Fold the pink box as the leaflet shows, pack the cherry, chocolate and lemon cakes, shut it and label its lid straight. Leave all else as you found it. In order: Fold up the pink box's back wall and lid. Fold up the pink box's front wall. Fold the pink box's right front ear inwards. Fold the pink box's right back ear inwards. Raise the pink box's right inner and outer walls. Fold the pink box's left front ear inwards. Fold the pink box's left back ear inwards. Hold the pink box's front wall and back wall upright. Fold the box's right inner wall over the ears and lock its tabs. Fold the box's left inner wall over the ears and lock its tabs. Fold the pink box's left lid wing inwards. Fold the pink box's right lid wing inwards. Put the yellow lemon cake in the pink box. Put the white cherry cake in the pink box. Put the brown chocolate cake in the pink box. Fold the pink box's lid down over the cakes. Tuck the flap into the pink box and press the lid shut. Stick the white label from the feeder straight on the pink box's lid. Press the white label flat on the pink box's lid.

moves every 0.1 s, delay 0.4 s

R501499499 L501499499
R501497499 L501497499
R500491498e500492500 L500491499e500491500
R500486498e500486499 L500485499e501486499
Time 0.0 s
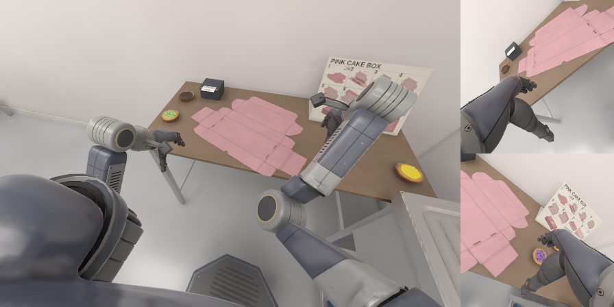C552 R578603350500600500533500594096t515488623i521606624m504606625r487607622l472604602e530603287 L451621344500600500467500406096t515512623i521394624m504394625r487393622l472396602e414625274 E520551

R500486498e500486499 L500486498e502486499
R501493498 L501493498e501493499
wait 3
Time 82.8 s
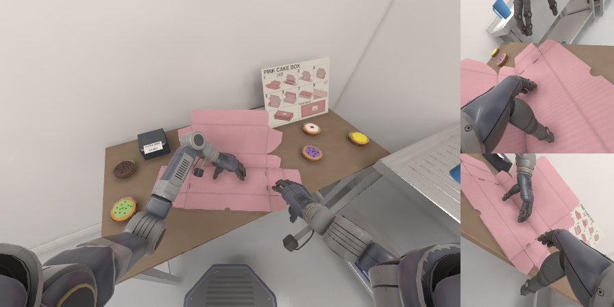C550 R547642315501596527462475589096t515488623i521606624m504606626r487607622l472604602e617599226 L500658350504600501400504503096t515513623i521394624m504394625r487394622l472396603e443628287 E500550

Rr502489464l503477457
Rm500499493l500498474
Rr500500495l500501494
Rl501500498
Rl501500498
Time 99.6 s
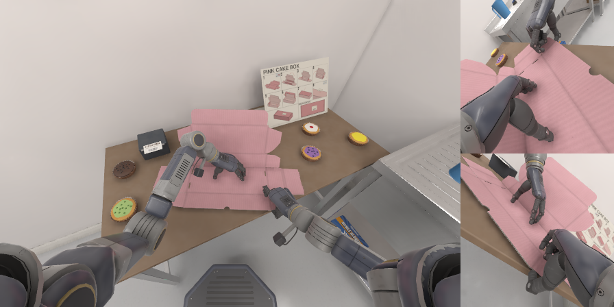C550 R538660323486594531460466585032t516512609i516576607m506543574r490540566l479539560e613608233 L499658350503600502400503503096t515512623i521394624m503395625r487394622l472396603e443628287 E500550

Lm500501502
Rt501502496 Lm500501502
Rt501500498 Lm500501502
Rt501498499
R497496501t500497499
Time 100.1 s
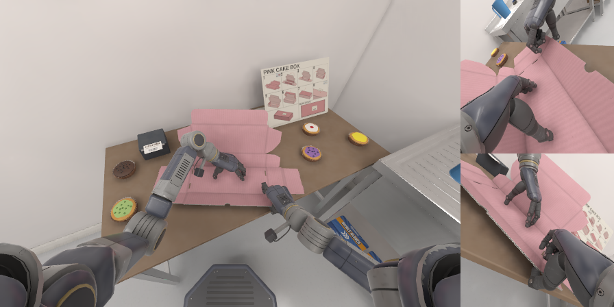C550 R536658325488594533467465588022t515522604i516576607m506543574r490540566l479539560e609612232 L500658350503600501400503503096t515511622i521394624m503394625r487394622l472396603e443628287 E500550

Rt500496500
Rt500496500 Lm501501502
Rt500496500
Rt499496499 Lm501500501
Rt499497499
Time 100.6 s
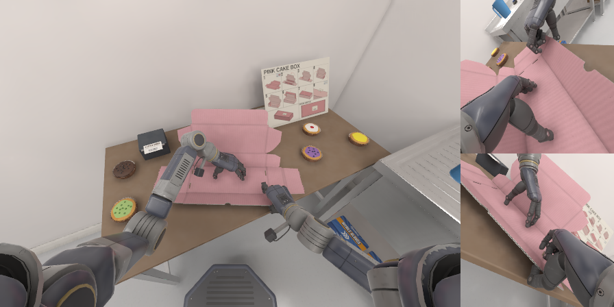C550 R536658325488593533468464588022t517523604i516576607m506543574r490540566l479539560e609612232 L500658350503600502400503503096t516510622i521394624m503394626r487394622l472396603e443628287 E500550

hold
Rt500498499
hold
Lt500498501
Rt501499498
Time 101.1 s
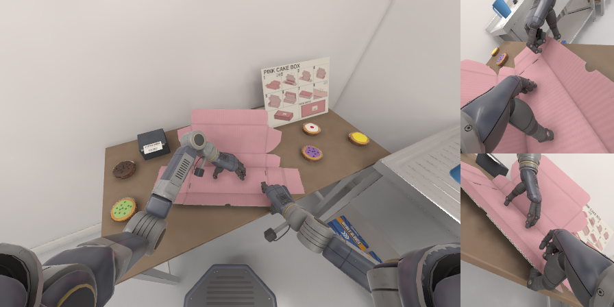C550 R535657325488593534467464588027t515518606i516576607m506543574r490540566l479539560e609612233 L500658350503600502400503503096t516510622i521394624m504394625r487394622l472396603e443628286 E500550

hold
Lm500499501
hold
Rt501500498 Lt500497500
hold
Lt500497501
Lm501499501
hold
Lt500498500
hold
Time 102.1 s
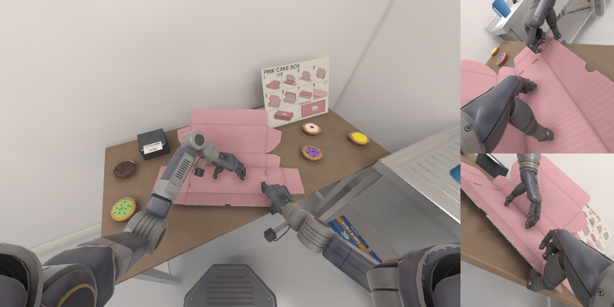C550 R535657325487593534467464587027t516517606i516576607m506543574r490540566l479539560e609612233 L500658350502600501400502503096t516510622i521394624m504394625r487394622l472396603e443628286 E500550

Lt500497500
Lt500498501
Rt501500499
hold
Rt502500498
hold
Lm500498502
Rt501500499 Lt499498500
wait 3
Lm501498501
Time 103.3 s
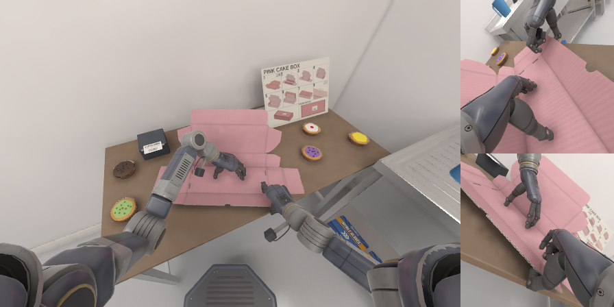C550 R535657325487593534467464587027t517518606i516576607m506543574r490540566l479539560e609612233 L500658350502600501400502502096t516510623i521394624m504394625r487394622l472396603e443628286 E500550

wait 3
L500509497
L501503498m501498500
L497500500
L491499502
L485499504m500498500
L483501505500499502500m500501500
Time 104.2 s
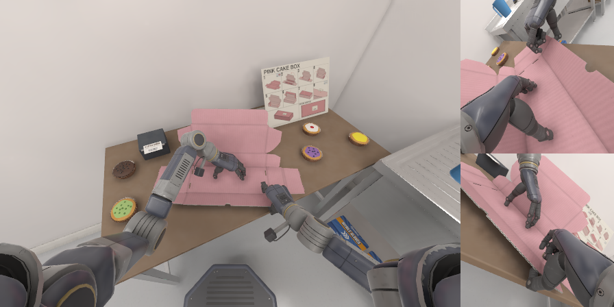C550 R535657325487593534467464587027t517518606i516576607m506543574r490540566l479539560e609612232 L500658350503600501400503502096t515509623i521394624m504394626r487394622l472396603e443628286 E500550

Rt499500499 L488504504t500501500
L494508501t500502501m499505501
L497512499t500503500m499506501
R499499501t499499499 L497515499t500504499m498507501
R495492506496502499500e503502521 L497515499m498508502
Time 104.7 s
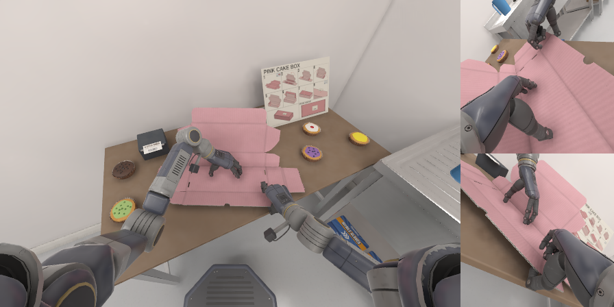C551 R535657324487593533467464588026t518518606i516576607m506543574r490540566l479539560e609612232 L494657352501600500400501502096t515508623i521394624m505388625r487394622l472396603e442626287 E500550

R491485511493504498500e501507537 Lm498508502
R487484514493505498500t499500498e493513537 Lm498508503
R485485516494505498500t499501498 Lm498508503
R485486516497505499500 Lt501499500m499508503
R487487517500504500500 Lt502497500
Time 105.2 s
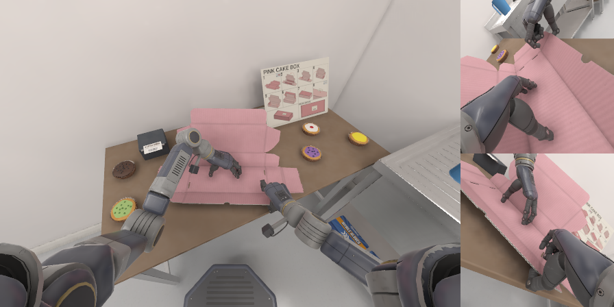C550 R534656327489595530469468590028t517517607i516576607m506543574r490540566l479539560e609613237 L494658353502600501400501503096t515511623i521394624m505390624r487394622l472396603e442627288 E500550

R491490520t501502498 L496513497t502496501m501508503
R494493523501501500500 Lt503495501m501509503
R497498524503500500500 Lm502510503
R499502524506500501500t501502498 Lt503496502m502511503
R500507524506500501500
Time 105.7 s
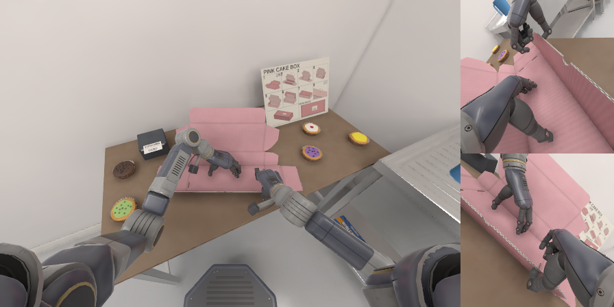C550 R528649335493596525476474594028t516517607i516576607m506543574r490540566l479539560e602621251 L494658353502600502400502502096t514512622i521394624m502391624r487394622l472396603e442627288 E500550

R500511523504500501500 Lm502512503
R500515521 Lt503497500m502512503
R500516517 Lt503497500m502513503
R500512510
R500510506t500498500 Lm503512503
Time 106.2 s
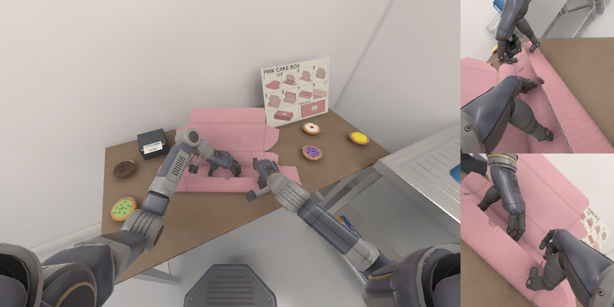C550 R528649347491594532477467591026t518518606i516576607m506543574r490540566l479539560e597624256 L494658354502600502400502502096t514511623i521394624m503391625r487394622l472396603e442627288 E500550

Rt500497500 Lt504497501m503512503
R501507504 Lm504513503
R501500497t500496501 Lt505497501
R501492488
R500489481498500499500t499496501 Lm504513502
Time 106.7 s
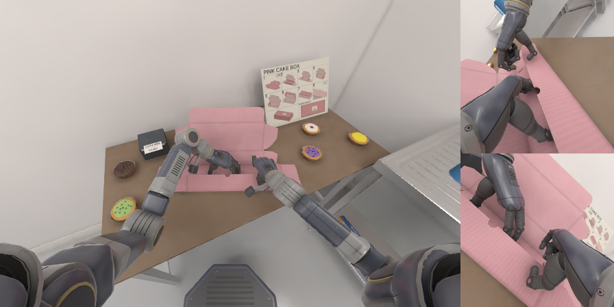C550 R527652352491594533477466591024t517520605i516576607m506543574r490540566l479539560e596625259 L494658354503600502400503502096t514511622i521394624m502393625r487394622l472396603e442627288 E500550

R499490476496500498500
R499494474493500498500
R499497473491500498500
R499497473491500497500t500500499
R499497475492500498500t500501500 Lt502496501
